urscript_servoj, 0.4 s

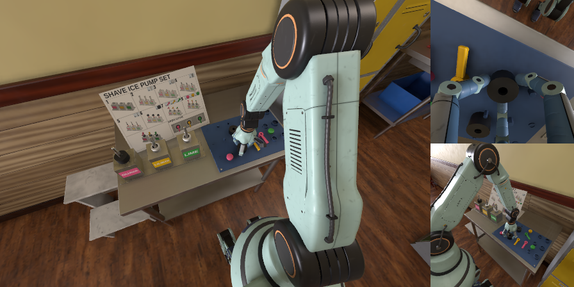R joints 13 30 121 4 21 -100, 387 -93 25, 0 0 -100, 12 99 0, 46, tips 0 -30 147, 28 16 147, -27 16 147. Torso joints 274. Base. Head -21 57. Camera 38 185 703, 51 -20 -84, -36 -93 0
servoj([0.2195, 0.5268, 2.1042, 0.0783, 0.3724, -1.7415])
rq_move(172)
set_thumb([0.000, -0.030, 0.147])
set_index([0.028, 0.016, 0.147])
set_middle([-0.027, 0.016, 0.147])
set_torso([0.274])
set_base([0.000, 0.000, 0.0000])
set_head([-0.3707, 0.9907])

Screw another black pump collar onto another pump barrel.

servoj([0.2162, 0.4557, 2.1118, 0.0664, 0.4353, -1.7387])
rq_move(203)
set_thumb([0.000, -0.015, 0.142])
set_index([0.008, 0.005, 0.139])
set_middle([-0.008, 0.004, 0.139])
